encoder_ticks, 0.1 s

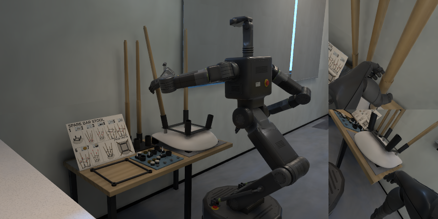R joints -49 32 9 114 75 -25 -60, 189 -301 629, 15 9 -99, 85 49 17, 96, tips 15 -12 123, 21 106 124, 4 106 125, -13 107 122, -28 104 102. L joints 76 43 -71 95 37 -58 126, 659 167 981, 49 -64 -60, -69 -70 17, 58, tips 17 -11 124, 22 -84 125, 3 -84 125, -13 -82 121, -28 -84 109. Torso joints 263. Base. Camera -926 1567 1266, 72 -66 -21, -68 -73 0
1486,2411,2153,3347,2904,1766,1370,96,15,-12,123,21,106,124,4,106,125,-13,107,122,-28,104,102,2908,2541,1243,3126,2473,1383,3479,58,17,-11,124,22,-84,125,3,-84,125,-13,-82,121,-28,-84,109,263,0,0,2048

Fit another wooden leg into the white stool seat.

1486,2411,2153,3347,2904,1766,1370,96,15,-12,123,21,106,124,4,106,125,-13,107,122,-28,104,102,2908,2541,1243,3126,2473,1383,3479,58,17,-10,124,22,-84,125,4,-84,125,-12,-84,121,-28,-86,110,263,0,0,2048
